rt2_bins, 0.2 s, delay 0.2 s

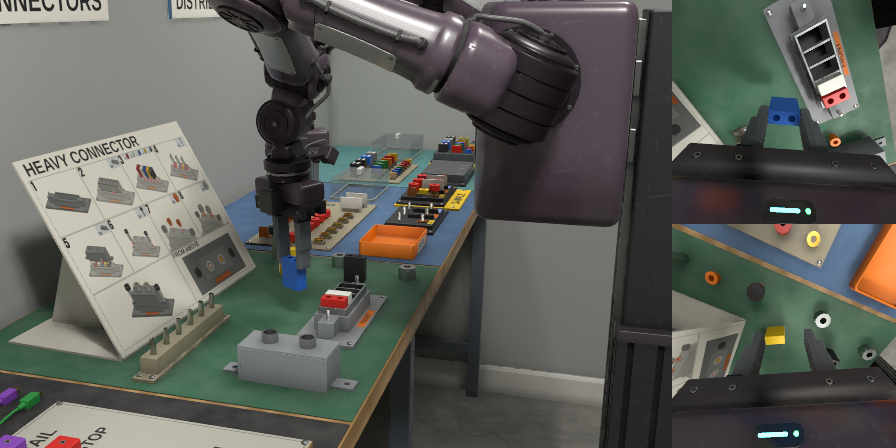R 491 -233 132, 0 0 -100, -90 -44 0, 47. L 409 20 98, -4 -2 -100, -85 52 3, 36. Base. Camera 11 1108 464, 28 -92 -26, -96 -29 0

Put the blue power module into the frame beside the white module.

0 128 128 128 128 128 128 145 110 125 131 127 131 162 255 128 128 128
